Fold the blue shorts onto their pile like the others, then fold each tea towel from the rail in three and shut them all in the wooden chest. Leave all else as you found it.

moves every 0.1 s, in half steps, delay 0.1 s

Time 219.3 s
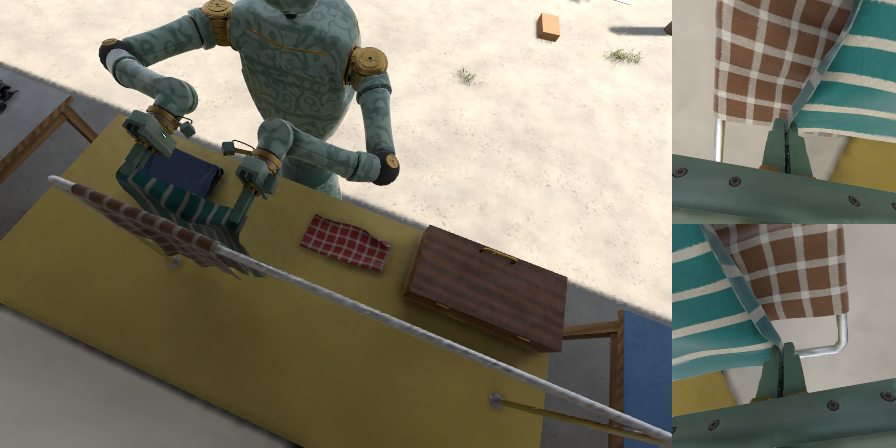C566 R395649339463515408494401486002e363655436 L457649314464515408506599514002e543670366

R498502501 L499504498502500499500
L501498502
hold
hold
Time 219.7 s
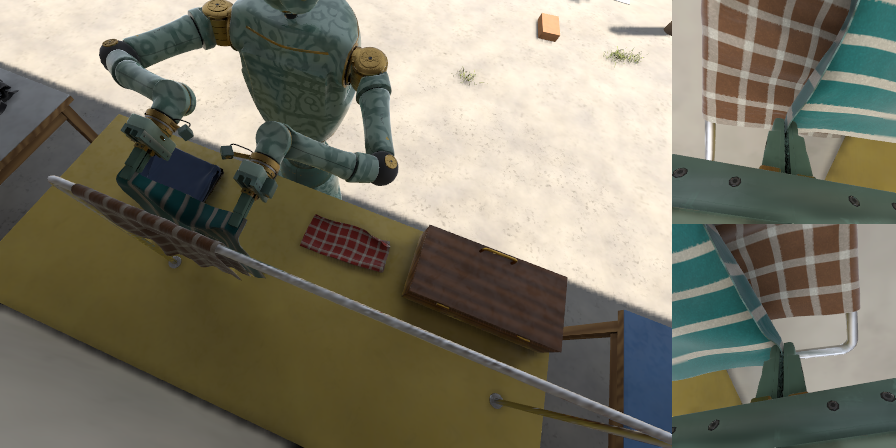C566 R394650339464517409493402484002e363655437 L457650314464517408507598516002e543670366

hold
hold
hold
hold
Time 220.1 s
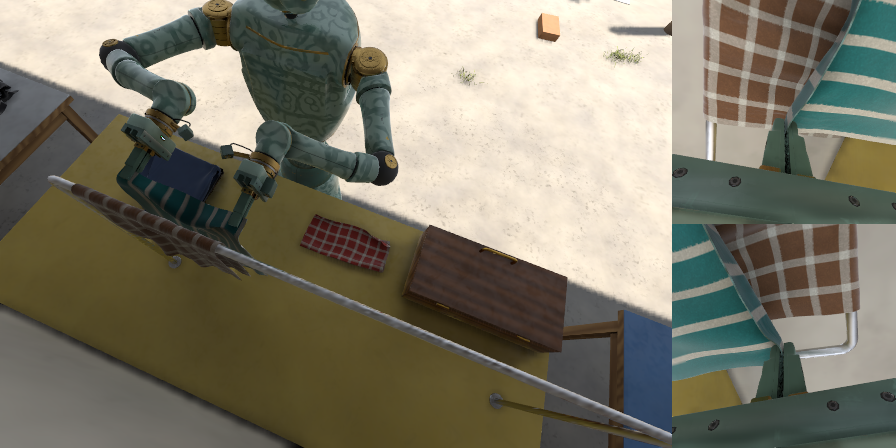C566 R394650339464517409493402484002e363655437 L457650314464517408507598516002e543670366

hold
hold
hold
hold
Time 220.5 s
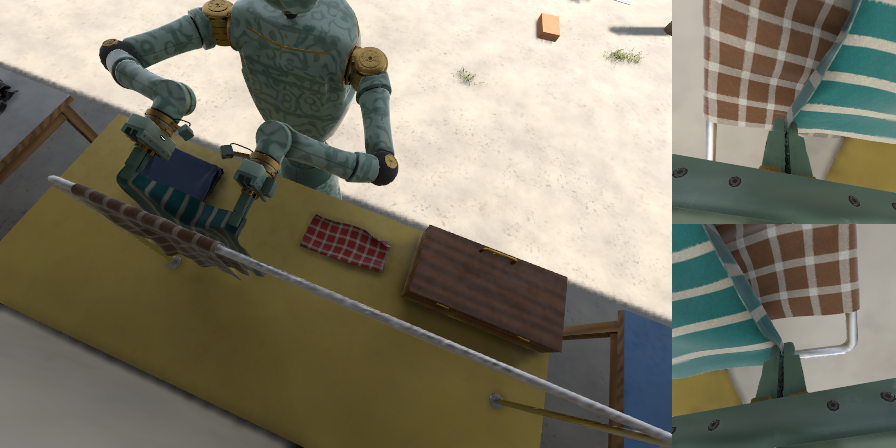C566 R394650339464517408493402484002e363655437 L457650314464517408507598516002e543670366

hold
hold
hold
hold
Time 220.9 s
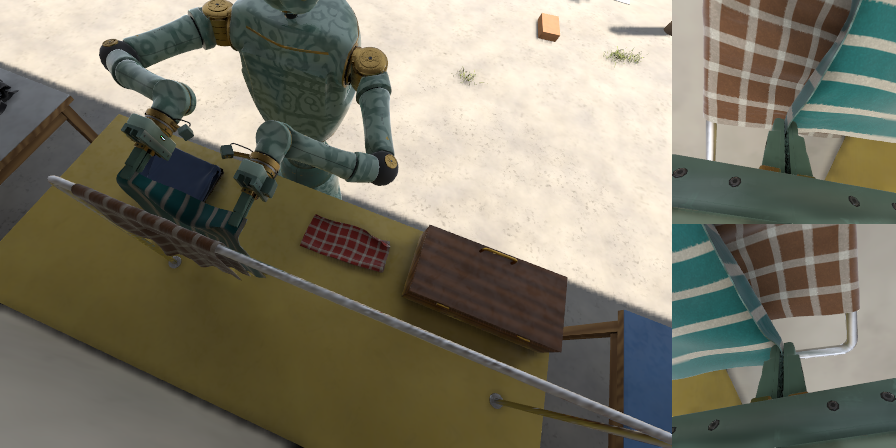C566 R394650339464517408493402484002e363655437 L457650314464517408507598516002e543670366

hold
hold
hold
hold
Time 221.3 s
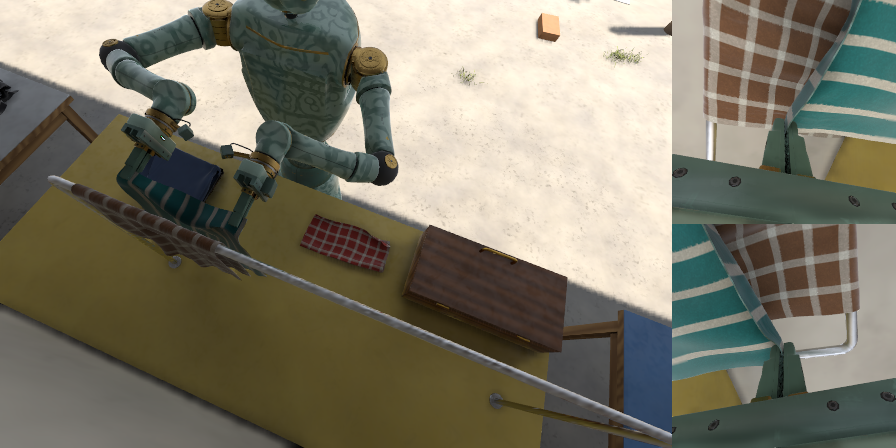C566 R394650339464517408493402484002e363655437 L457650314464517408507598516002e543670366

hold
R502510504502500499500 L502510505502500499500
R504522509505500498500 L504522509505500498500
R507536516512500497500 L507536516511500495500
R511544524515500495500 L509544525514500496500
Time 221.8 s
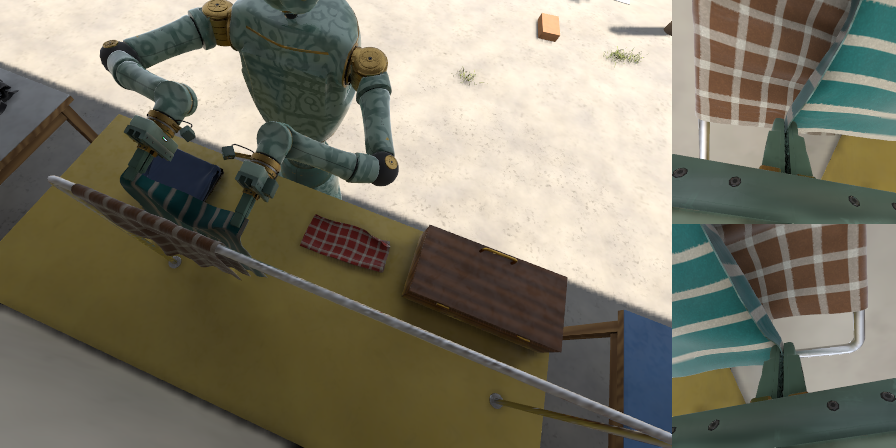C566 R395653340464520409492402481002e362656437 L457653315464520409508598519002e543671367

R514546536516500493500 L514548536517500495500
R518544547518500492500 L518544547518500492500
R521540556519500494500e491496510 L523540556520500491500
R523538562519500494500 L525536561521500493500e512504501
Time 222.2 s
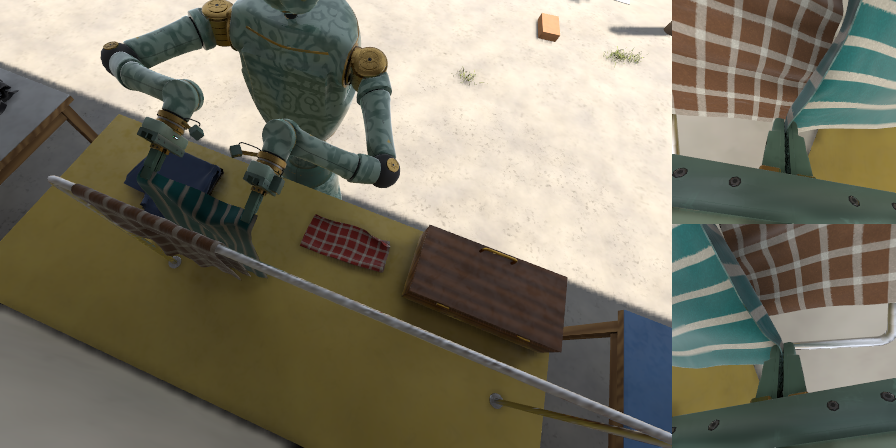C566 R398663347465533412488406469002e361658438 L460663323465533412512595530002e545675367

R523538562520500491500 L525538561521500493500e514502502
R524540559520500491500 L524540559518498492500
R523544557521500493500 L521544558518498492500
R523548556519500494500 L521546556520500491500
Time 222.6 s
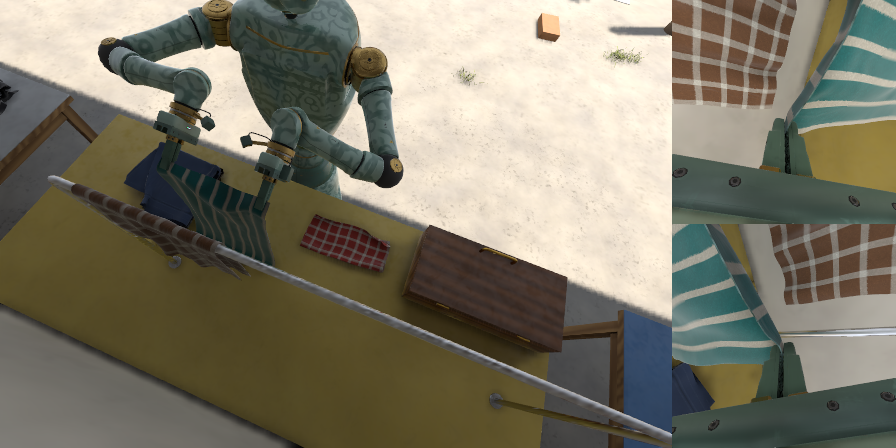C566 R403671360468546417483411457002e359657441 L465671335467546417517589543002e548676368

R522548554519502494500 L522546554520500491500
R522550554521502493500 L522548554521500493500
R522550554523500492500 L522550554521500493500
R519552553523500492500 L522552554522500490500
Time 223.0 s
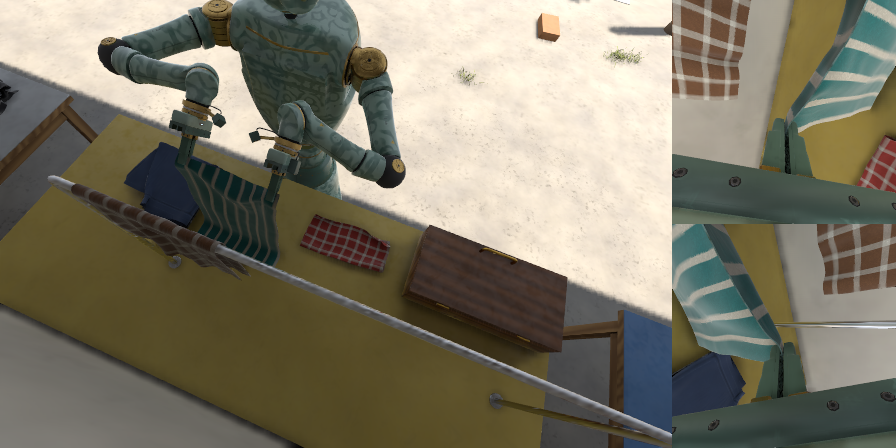C566 R408682371470559425479419445002e359657441 L470681346470559425521581555002e550677369

R519552553522500490500 L521554552524498489500
R518552551522500490500 L520554550524498489500
R520554550525500491500 L520554550525500491500
R520556550525500491500 L520554550525500491500
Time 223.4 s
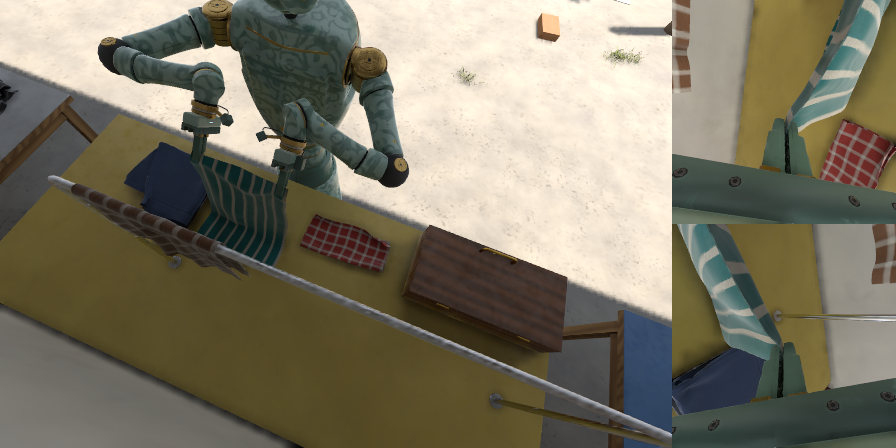C566 R411693382475572435474430433002e358658442 L474693357475572435526570567002e552676369

R522554549525500491500 L520554550522500490500
R520554550523500492500 L520554550522500490500
R519556548524500489500 L520554550525500491500
R519556548524500489500 L519554548525500491500
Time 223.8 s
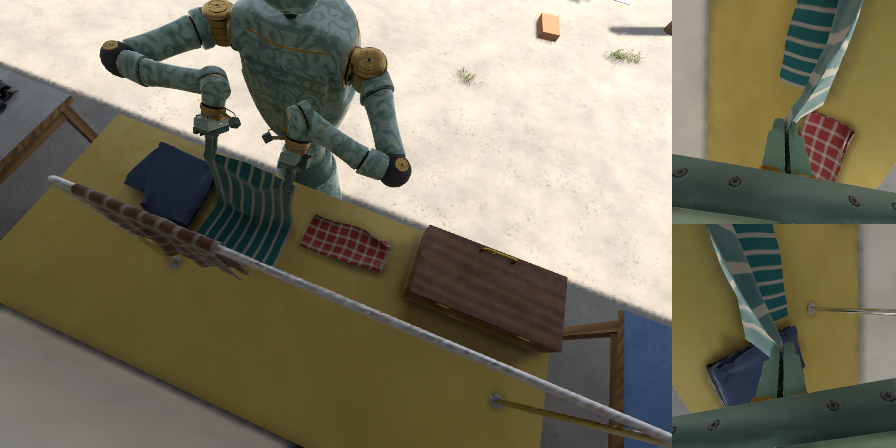C566 R416704392479583448470444423002e359660442 L478704367480583448531556577002e554677370

R519554548525500491500 L519556548524500489500
R519556548525500491500 L519556548524500489500e504528509
R518556547524500489500 L518556547525500491500
R518556547524500489500 L518556547525500491500
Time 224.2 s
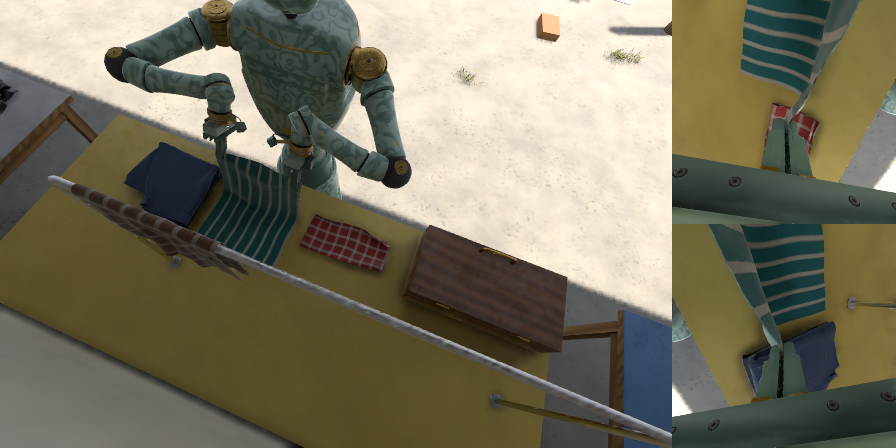C566 R420716402485592463466460415002e359664442 L482716377485592463534540585002e555681371

R518554547525500491500 L518554547524500489500
R518552547525500491500e502540505 L518552547524500489500
R518550547524500489500 L519552548525500491500
R518548547524500489500 L519550548525500491500
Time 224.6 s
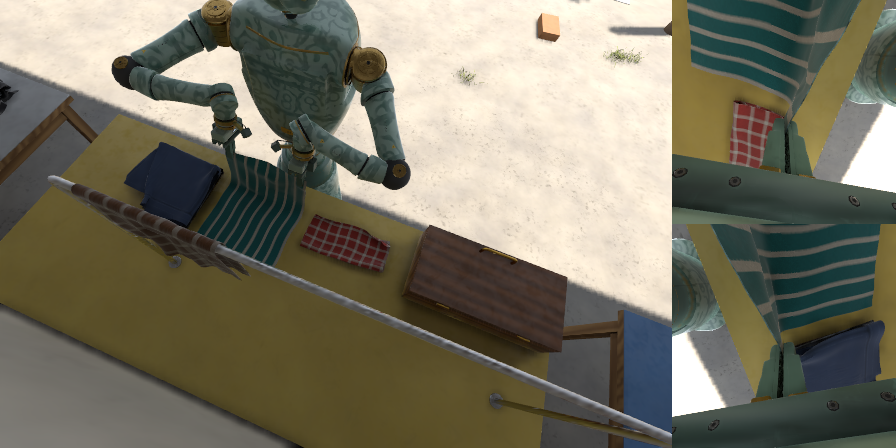C566 R424728412492598480464478409002e359672443 L486728387492598479536522591002e556687373

R519546548525500491500 L519546548525500491500
R518544547525500491500 L518542547524500489500
R517538543522500490500 L517538543522500490500e505528515
R514532537518500492500 L514532537518500492500
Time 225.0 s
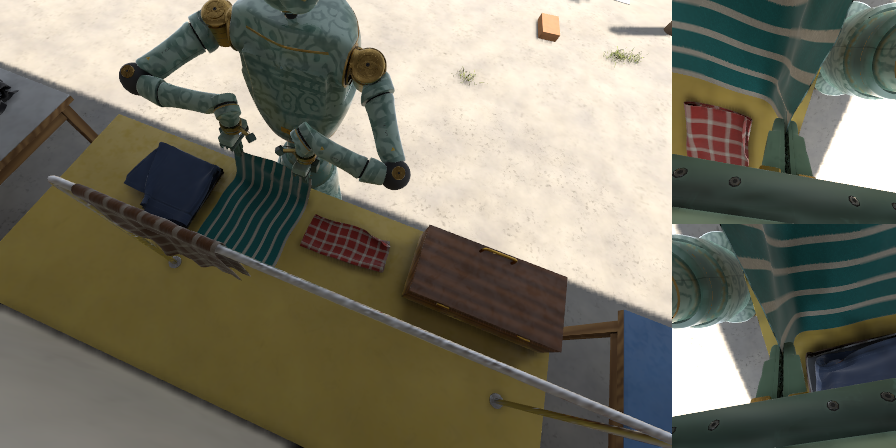C566 R427737421498600497463497407002e360679444 L490737397499600496537504593002e558692376

R510524528513500494500 L511524530515500495500
R509516520509500496500 L509516520512500497500
R505508511505500498500 L504508509505500498500
L502502504
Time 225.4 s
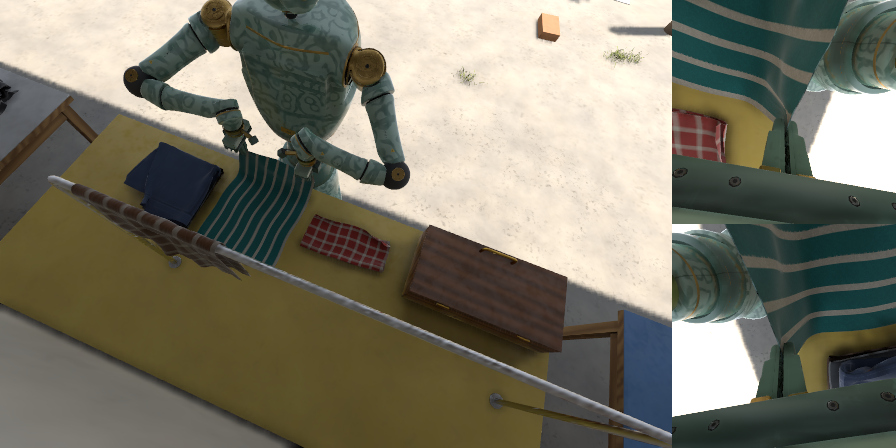C566 R429742427502600506463506407002e360683446 L492742402502600507537493593002e559697379

hold
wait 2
R500498500
R499498498 L499498498
R495498493 L497498493
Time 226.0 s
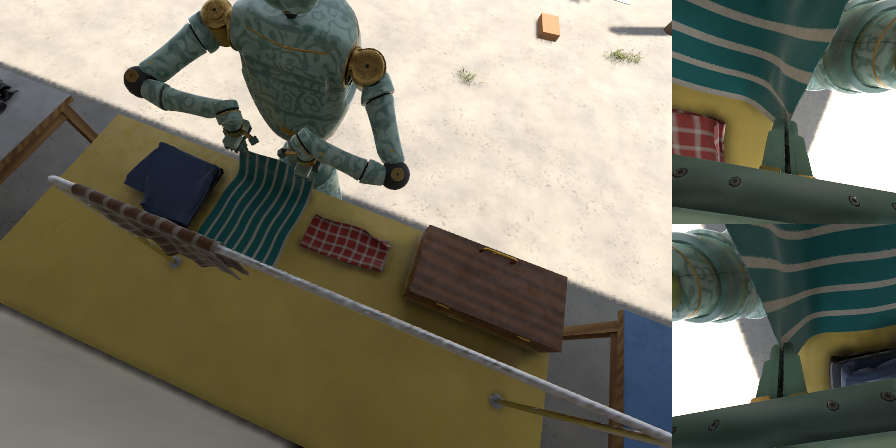C566 R429742427503600506463507407002e360683446 L492742402503600507537493593002e559697379

R492496486 L492496486
R486494478 L486496478
R480494470 L482494469
R476496460 L478494460
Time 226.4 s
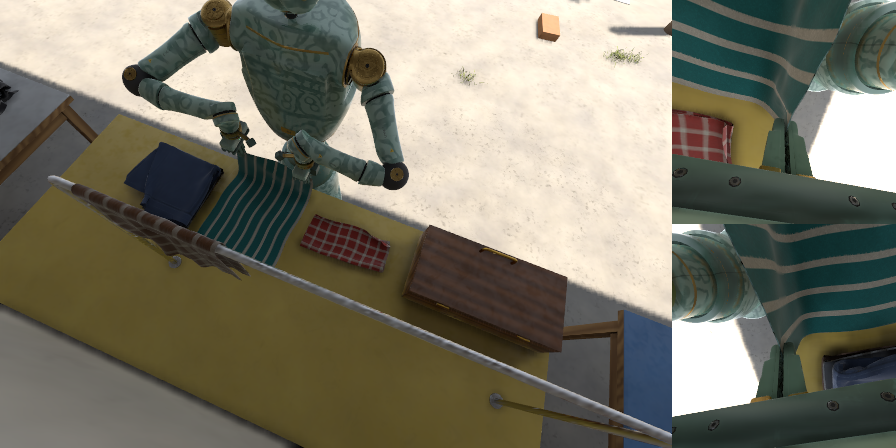C566 R427741423503600506463507407002e359682446 L490742398503600506537493593002e558696378

R473496455 L475494454
R474496450 L474496450
R474498450500500500500 L474500452e481504496
R476502451502500499500 L476504451500500500500e479510498
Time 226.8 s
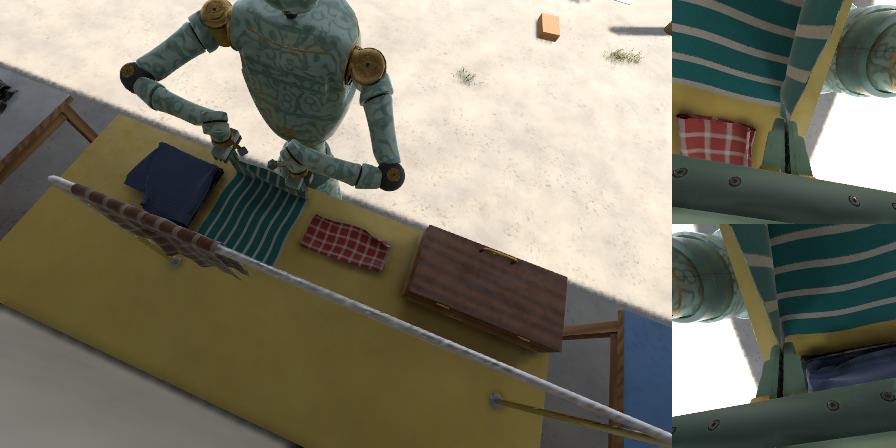C566 R422741413503600507463507407002e359680447 L484741389503600507537493593002e555694376

R476510451 L478510451502500499500
R479518452502500499500 L479518452502500499500
R480524454502500499500 L480524454502500499500
R481526456502500499500 L481528458502500499500
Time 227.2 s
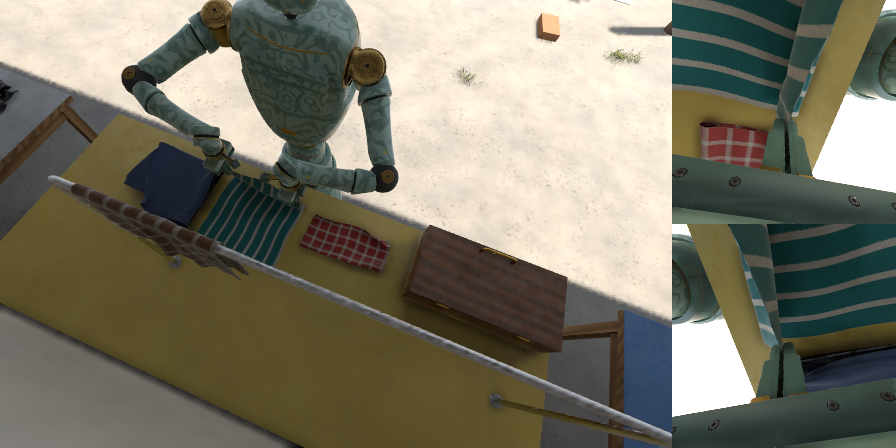C566 R417744403503600509463509407002e360681445 L480744378504600508537491593002e550696376

R482528460502500499500 L483530462502500499500
R485532465504500498500 L485532465504500498500
R486536469504500498500 L485536467504500498500
R489540470504500498500 L487540471504500498500
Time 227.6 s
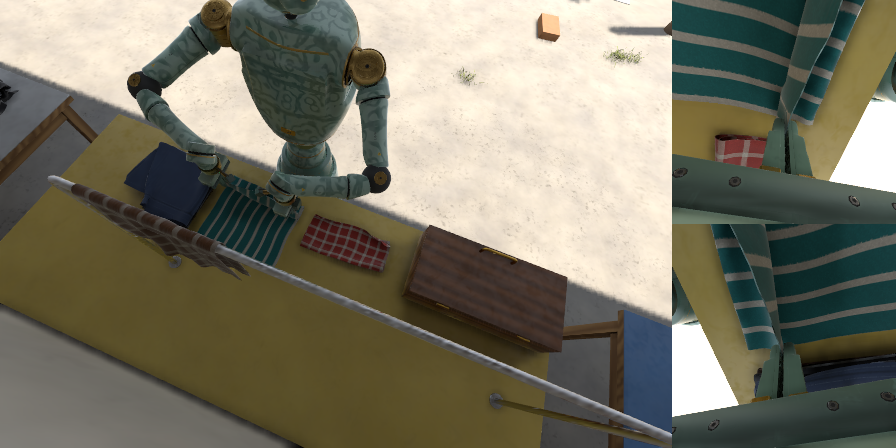C566 R413750395504599512464512408002e363684442 L476750370505599512537487592002e545699377

R489544474504500498500 L489544474504500500500
R490544478504500498500 L493544479504500500500
R493542484504500498500 L494542485504500498500e479524516
R497532488 L495532489
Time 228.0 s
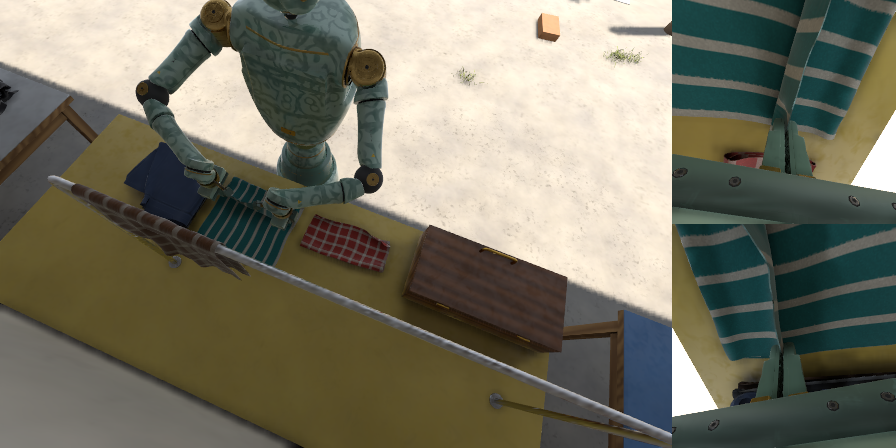C566 R411759390506599515464516408002e367689440 L474760365506599515537484592002e540703379

R497522493502500499500 L497522493502500499500
R498510496 L498510496
hold
hold
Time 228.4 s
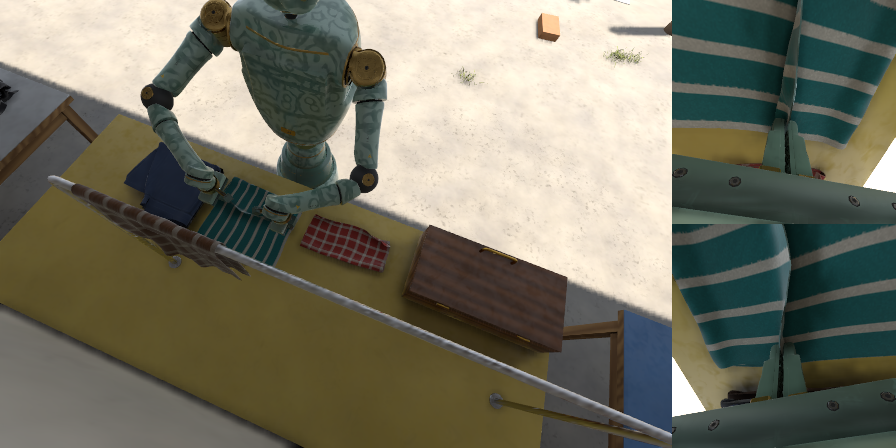C566 R410764388506598517464518408002e370692439 L473764363507598517536482591002e537706381

L501500502
hold
R500500500500500500518 L500500500498500501518
R497498493498500501500 L497498493
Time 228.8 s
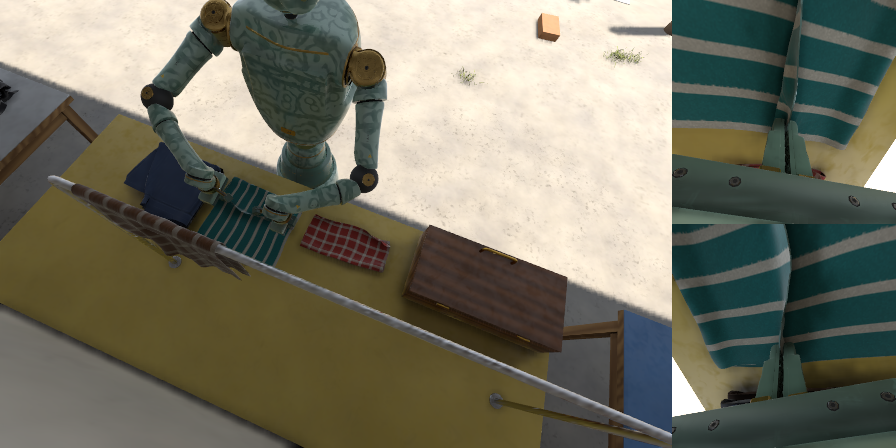C566 R410764389506598516464517408004e370692439 L473764363506598516536482591002e537706381

R495498485496500502522 L495496485496500502531
R494496481495500502500 L494496481495500502500
R495496483495500502503 L493496484495500502503
R494492487495500502500 L494494487495500502500
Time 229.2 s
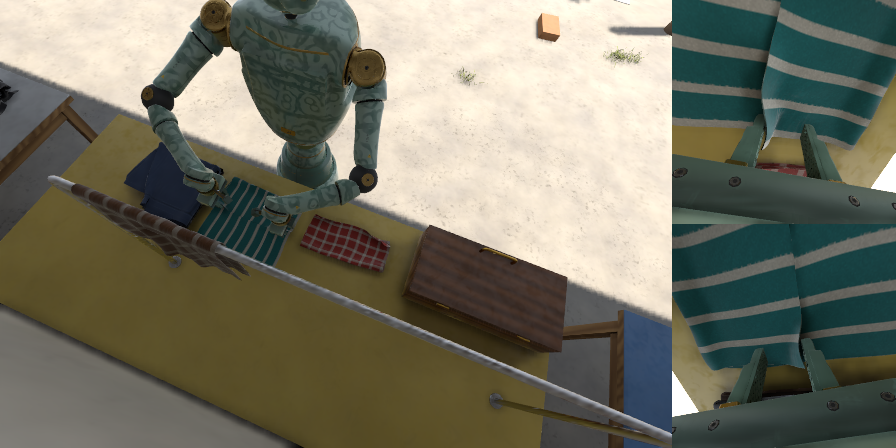C566 R409763385505599514464515408043e371692438 L472763360505599514537485592044e536706380

R495490489494500501503 L495490489495500502503
R496486491494500501500 L496486491494500501500
R497482493495500502503 L497482493494500501503
R497478493493500503500 L498478495495500502500
